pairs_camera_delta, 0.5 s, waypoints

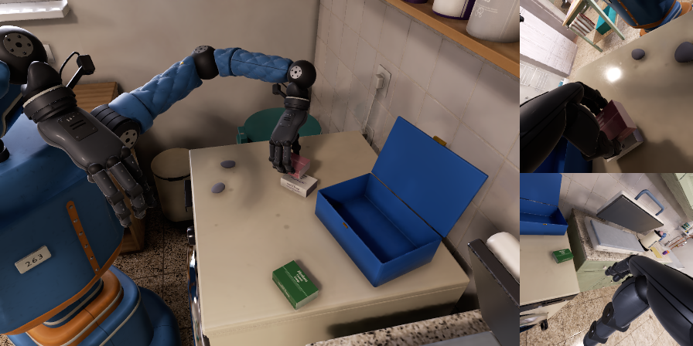R -220 26 553, 0 77 64, 83 36 -43, 96, tips 17 -13 122, 29 106 124, 6 107 125, -18 107 121. L 77 -34 954, 25 78 57, 59 -59 55, 50, tips 17 -13 123, 27 -80 125, 6 -80 124, -15 -80 121. Camera 1516, 0 -77 -64

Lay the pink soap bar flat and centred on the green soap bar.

R: position x=+0 y=+0 z=+0 rotation rx=+0.0 ry=+0.1 rz=-0.1 | L: position x=-18 y=+115 z=-161 rotation rx=-0.3 ry=+10.4 rz=+9.0 grip=-15 thumb thumb_x=+1 thumb_y=-16 thumb_z=-2 index index_x=-1 index_y=+10 index_z=-1 middle middle_x=+0 middle_y=+4 middle_z=-1 ring ring_x=+0 ring_y=+2 ring_z=+0
